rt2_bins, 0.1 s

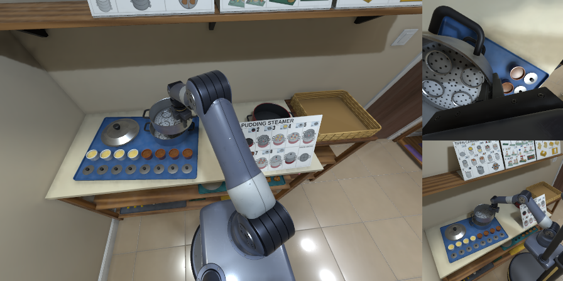R 597 236 942, -1 -1 -100, -76 -65 1, 4. Base. Head -6 54. Camera 14 148 1592, 58 -6 -81, -10 -99 0

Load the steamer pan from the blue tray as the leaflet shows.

0 130 110 130 128 128 129 255 128 128 128 128 128
